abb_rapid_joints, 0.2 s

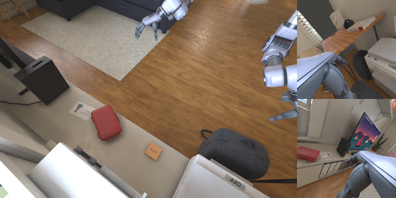R joints -37 18 129 -26 -64 75, 302 -397 364, 24 -2 -97, 61 -78 16, 96, tips 15 -12 123, 26 105 124, 5 106 125, -16 106 122, -40 102 103. L joints 6 1 99 -37 -87 73, 470 384 365, 13 4 -99, -26 -96 -7, 96, tips 15 12 123, 26 -105 124, 5 -106 125, -16 -106 122, -40 -102 103. Torso joints 576. Base. Camera 966 33 898, -47 -28 -84, -55 84 3
T_ROB_R: MoveAbsJ [-36.8,18.0,129.2,-26.2,-64.1,75.2], vmax, fine, tool0;
T_ROB_R: g_MoveTo 96.0;
T_ROB_R: Set_thumb [15.0,-12.0,123.1];
T_ROB_R: Set_index [25.9,105.4,124.4];
T_ROB_R: Set_middle [5.0,106.3,125.3];
T_ROB_R: Set_ring [-16.1,106.2,121.8];
T_ROB_R: Set_little [-39.7,102.0,103.2];
T_ROB_L: MoveAbsJ [6.2,0.8,99.1,-36.8,-86.9,73.0], vmax, fine, tool0;
T_ROB_L: g_MoveTo 96.0;
T_ROB_L: Set_thumb [15.0,11.9,123.1];
T_ROB_L: Set_index [25.9,-105.4,124.4];
T_ROB_L: Set_middle [5.0,-106.2,125.3];
T_ROB_L: Set_ring [-16.1,-106.4,121.7];
T_ROB_L: Set_little [-39.7,-102.0,103.2];
Set_torso [576.2];
Set_base [0.0,0.0,0.0];

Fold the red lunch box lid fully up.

T_ROB_R: MoveAbsJ [-36.9,18.6,129.2,-26.0,-64.2,75.6], vmax, fine, tool0;
T_ROB_L: MoveAbsJ [6.2,0.6,99.0,-37.1,-86.8,73.0], vmax, fine, tool0;
Set_base [4.0,-36.7,0.2];
